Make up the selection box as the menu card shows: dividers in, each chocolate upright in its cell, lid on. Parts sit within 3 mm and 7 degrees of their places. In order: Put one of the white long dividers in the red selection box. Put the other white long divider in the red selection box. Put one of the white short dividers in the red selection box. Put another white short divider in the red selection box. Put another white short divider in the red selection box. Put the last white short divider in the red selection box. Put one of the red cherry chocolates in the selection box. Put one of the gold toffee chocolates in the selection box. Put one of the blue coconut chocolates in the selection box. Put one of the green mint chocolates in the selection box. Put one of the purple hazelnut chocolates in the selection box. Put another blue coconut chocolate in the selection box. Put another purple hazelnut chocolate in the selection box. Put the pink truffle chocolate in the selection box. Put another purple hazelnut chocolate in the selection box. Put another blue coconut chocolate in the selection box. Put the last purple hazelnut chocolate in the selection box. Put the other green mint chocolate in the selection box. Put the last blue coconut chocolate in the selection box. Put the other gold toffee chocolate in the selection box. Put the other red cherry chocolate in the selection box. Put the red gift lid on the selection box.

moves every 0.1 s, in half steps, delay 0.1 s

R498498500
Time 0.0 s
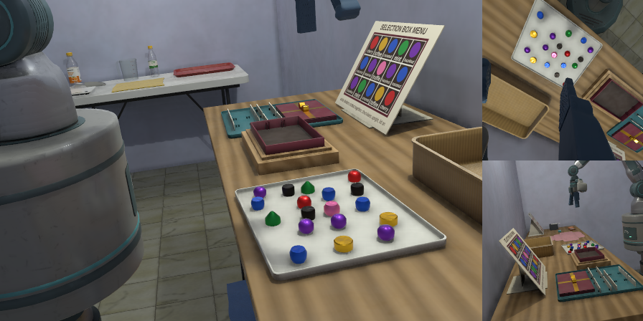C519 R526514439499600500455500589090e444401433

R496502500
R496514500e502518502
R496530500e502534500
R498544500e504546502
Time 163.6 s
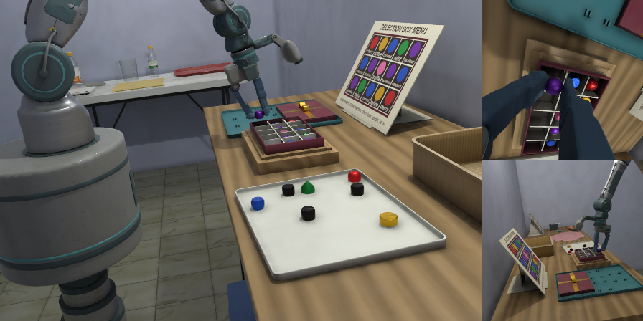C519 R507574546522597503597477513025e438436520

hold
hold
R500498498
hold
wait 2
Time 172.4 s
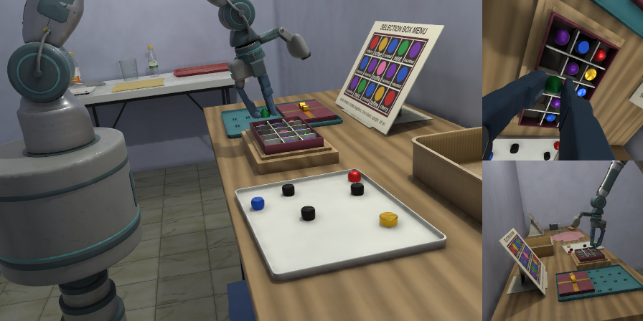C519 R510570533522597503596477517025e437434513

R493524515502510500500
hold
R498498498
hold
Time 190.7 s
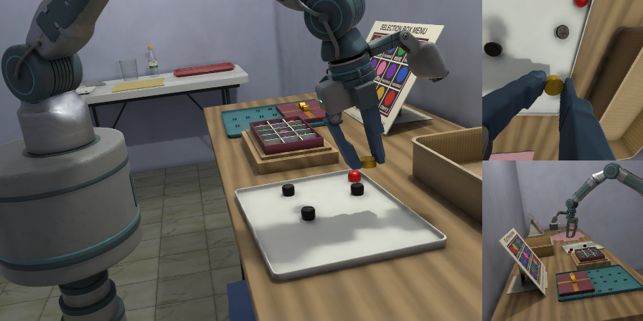C519 R548569432523597502597477513026e459457465

R453498599
R451496599
R451496599
R451496599
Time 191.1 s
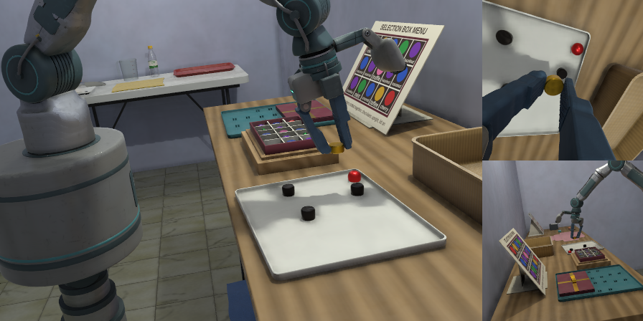C519 R538569455523597502597477513026e451445478

R453498599
R451498599
R451498599
R451498597
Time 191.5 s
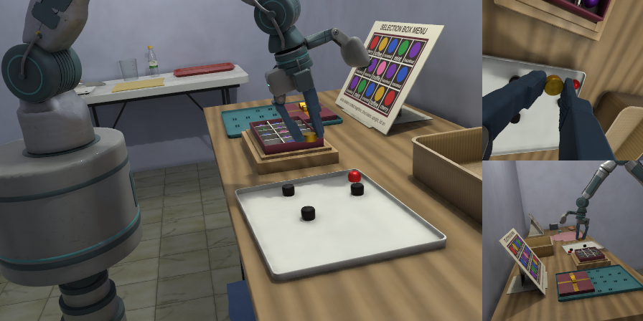C519 R530569473522597502597477513026e447440486

R453496597
R453496599
R451498599
R453500597
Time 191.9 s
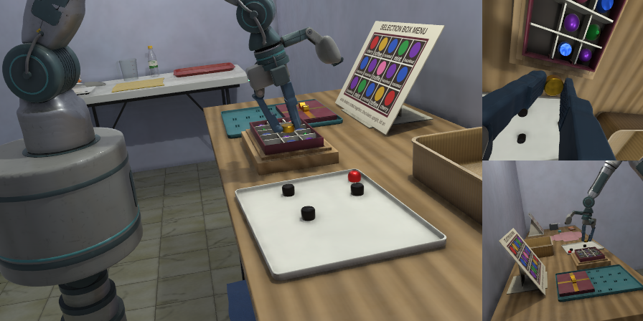C519 R520569494522597502597478513026e441435496

R457504591
R468516565
R481528536
R493522513
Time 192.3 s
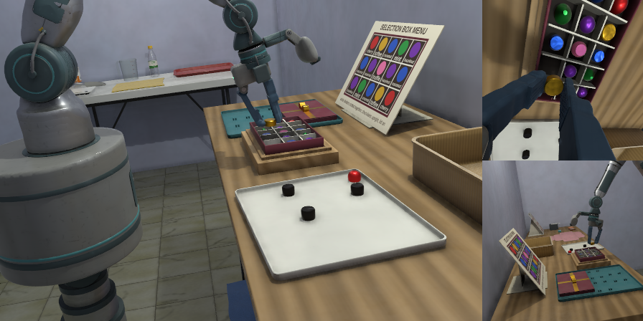C519 R512570511522597502597478513026e438433504

R496508502
hold
hold
R498504500
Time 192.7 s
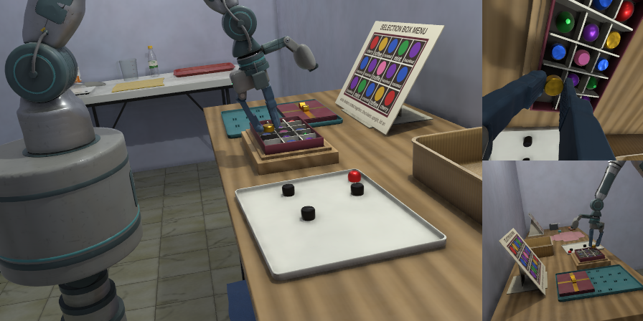C519 R512573513522597503597478513026e440435504

R500512500
R498516500
R498514500
hold
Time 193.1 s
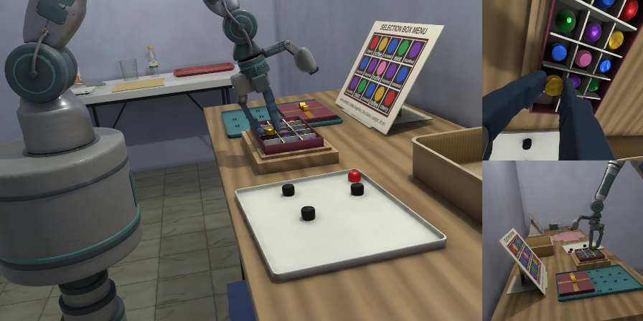C519 R512576513522598503597478513026e442436505

R498500500500500498510
R498498500500500500503
hold
R498498500500500500500
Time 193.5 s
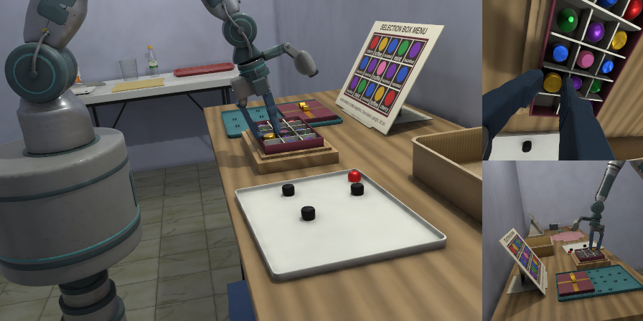C519 R512577513522597503597477513035e442436505

hold
hold
hold
hold
R498476500
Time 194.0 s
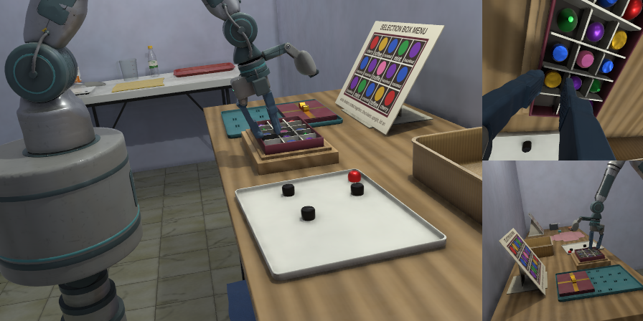C519 R512577513522597503597478513029e442436505

R502456496500494500500
R518454474500472500500
R536468452500450500504
R554482434500434500500
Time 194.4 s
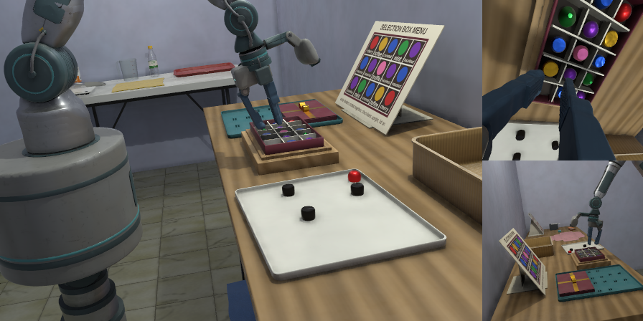C519 R514570510522597505594478526029e439434503

R559490428500426500500
R559496424500422500500
R557498424500420498500
R557498426500420498500
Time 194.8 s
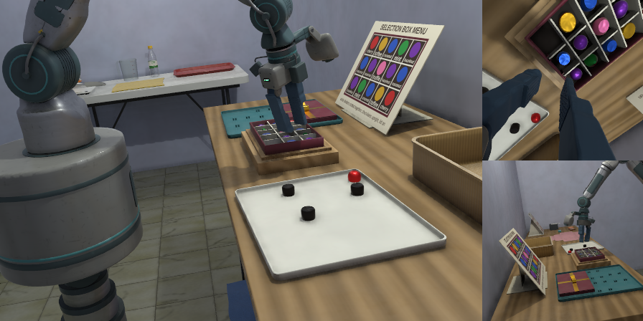C519 R527569494515598516568478570033e446439493

R555498426500422498500
R555502424500422498500
R555512424498422498500
R548536435498434500500
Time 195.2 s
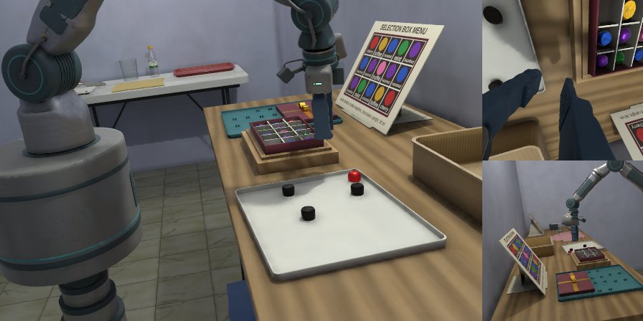C519 R539569478504597523519477595033e458450483

R537560450498448500500
R521566470500468500500
R507552487500486498500
R500528498
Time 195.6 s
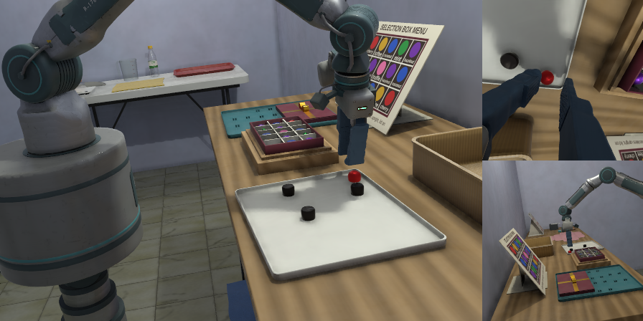C519 R546582469496597523487477596033e471468475

hold
hold
R496498500
hold
R498512500
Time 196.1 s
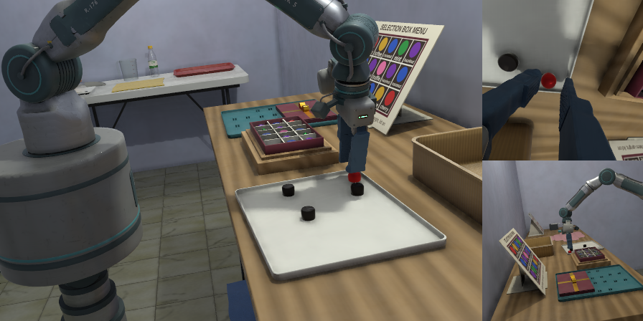C519 R546584469497597523487477596033e471468475

R500530498
R500536498
R498528498
R498514500
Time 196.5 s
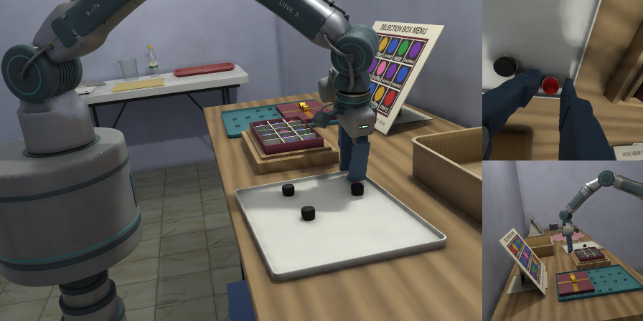C519 R546589468497597523487477596033e473471475

R496504500
hold
hold
R498498500500500500489
hold
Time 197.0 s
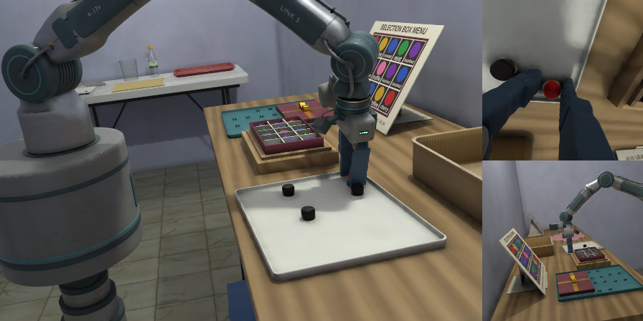C519 R546591468497597522487477597033e473472474

hold
hold
hold
hold
R498474502
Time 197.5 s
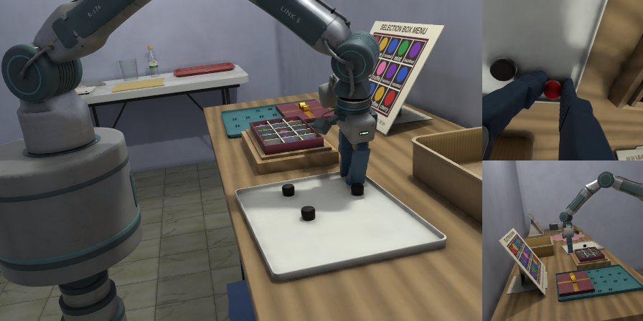C519 R546591468497597522487477597025e473473474

R496450502500502500500
R489420509500510500500
R480408520500522500500
R467412537500544500500
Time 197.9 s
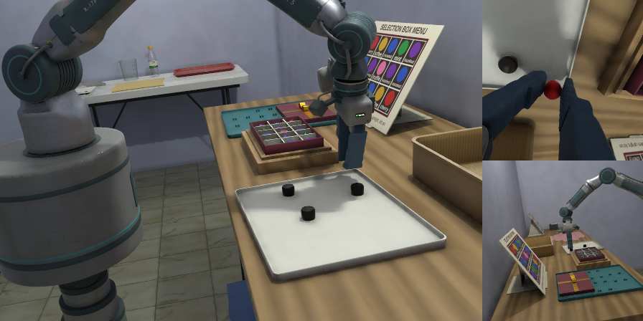C519 R545580469498597523492477597025e470467475

R453434551500562500500
R444462562502574500500
R442482564502578500500
R442494564502578502500
